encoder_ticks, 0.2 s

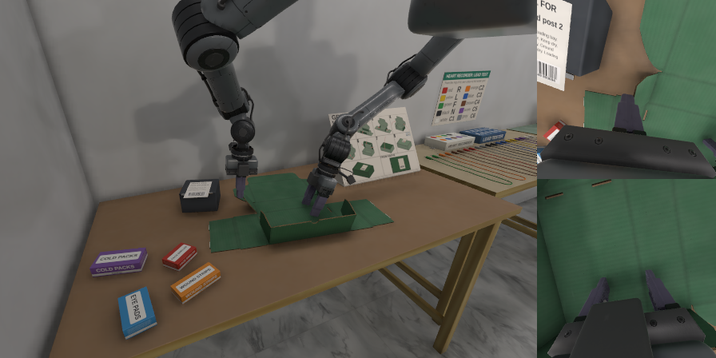R joints 40 11 -99 78 -30 -37 66, 321 90 19, 15 32 -93, 90 -43 0, 66. L joints 57 37 -95 77 -60 -25 -78, 463 275 75, 5 10 -99, -41 -91 -11, 0. Torso joints 619. Base. Camera -183 661 461, 72 -56 -41, -62 -78 -1
2503,2172,916,2934,1703,1623,2800,66,2699,2474,965,2923,1367,1765,1157,0,619,0,0,2048

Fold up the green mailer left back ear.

2499,2167,909,2917,1716,1633,2790,66,2689,2456,969,2956,1357,1751,1196,0,618,0,0,2048
